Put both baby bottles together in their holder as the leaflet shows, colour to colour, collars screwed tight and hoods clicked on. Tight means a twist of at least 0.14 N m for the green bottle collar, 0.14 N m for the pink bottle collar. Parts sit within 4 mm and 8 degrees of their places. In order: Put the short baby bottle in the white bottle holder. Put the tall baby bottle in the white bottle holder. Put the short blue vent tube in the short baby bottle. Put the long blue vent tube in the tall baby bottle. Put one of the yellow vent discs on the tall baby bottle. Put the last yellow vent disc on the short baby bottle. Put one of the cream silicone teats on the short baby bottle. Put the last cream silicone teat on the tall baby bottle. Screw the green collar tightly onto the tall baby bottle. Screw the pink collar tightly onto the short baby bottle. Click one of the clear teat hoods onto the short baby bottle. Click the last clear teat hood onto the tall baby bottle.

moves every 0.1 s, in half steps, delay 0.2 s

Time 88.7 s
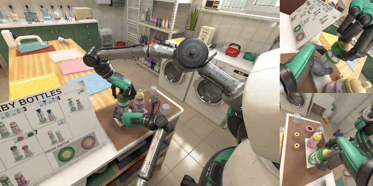C538 R488598368500600502600500503051t515513624i524578625m506578625r490543556l478541551e543539352 L488618368463534587592500539051t515486625i524420625m507418625r490458556l478458551e501628262

Lt503477496r500499499
Rt500498500i500501500m500501500
Rt500498500i500502500m500501500
Rt500496500i500504500m500504500r500500501
Rt500495500i500507500m500508500r500499502l500499501
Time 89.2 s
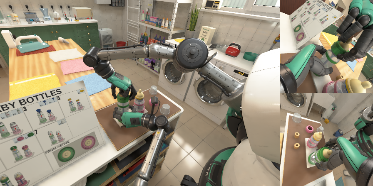C538 R487598368500600501600500503055t514511624i524580625m506580625r490543556l478541551e543540352 L488618368463534586592500539051t516486625i524420625m507419625r490457556l478458551e501628261

Rm501508500r500498506l501498505
Rm501504500r500499504
Rr501497504 L500500500
R502500499500482500500t501500500m500499500r501498503l500500502
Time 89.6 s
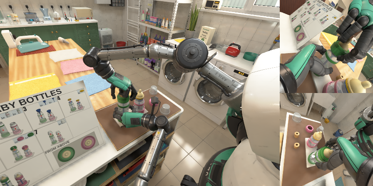C538 R487599368500600501600500503067t514506624i524587625m506588625r490542558l478540553e543540352 L488618367463534586592500539051t516486625i524420625m507419625r490457556l478458551e501628261

R502500499500458500500r500499503
R500498500500428500500l500500502
R499498498502408499500r500500502e537460515
R500498500502396499500r500500502l500500502
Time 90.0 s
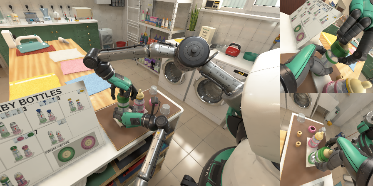C538 R488599368500600500599500517068t515505624i524588625m507589625r490539563l478539557e544538352 L488618368463534587592500539051t516486625i524420625m507419625r490457556l478458551e501628261

R500498500502394499500r500501501e557472544
R500496500501394502500r500501501
R498498501501396502500l501500501
R498496501503396501500
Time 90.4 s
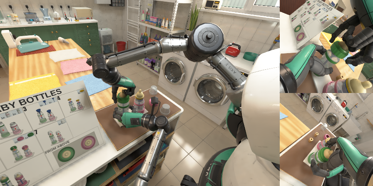C538 R487599368500600500563499578068t515505624i524588625m507588625r490540566l478539559e553530357 L488618367463534587592500539051t516486625i524420625m507419625r490457556l478458551e501628261

R499498498502394499500
R501498497502394499500e584498550
R500498500500396500500
R501500502500396500500e587522551
